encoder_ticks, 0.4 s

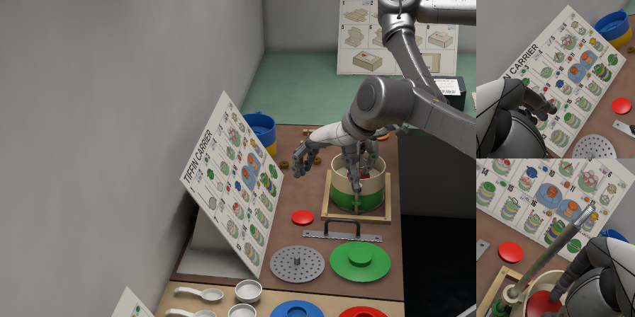R joints 90 30 -98 122 47 -88 127, 557 37 112, 1 0 -100, 99 -16 1, 6, tips 16 34 134, 16 67 136, 7 47 80, -11 44 71. L joints 72 87 -66 126 76 -54 39, 606 297 262, 0 0 -100, -91 42 0, 104, tips 9 10 133, 25 -112 135, 6 -113 135, -11 -113 131. Torso joints 700. Base. Camera 539 1319 950, 21 -82 -53, -98 -20 -7
3068,2393,930,3437,2580,1042,3496,6,16,34,134,16,67,136,7,47,80,-11,44,71,2866,3033,1295,3486,2910,1432,2496,104,9,10,133,25,-112,135,6,-113,135,-11,-113,131,700,0,0,2048

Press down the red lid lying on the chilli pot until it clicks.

3065,2388,916,3428,2571,1053,3501,7,16,34,134,16,68,136,6,47,80,-11,44,71,2866,3031,1295,3483,2912,1432,2494,104,9,10,133,25,-112,135,6,-113,135,-11,-113,131,699,0,0,2048
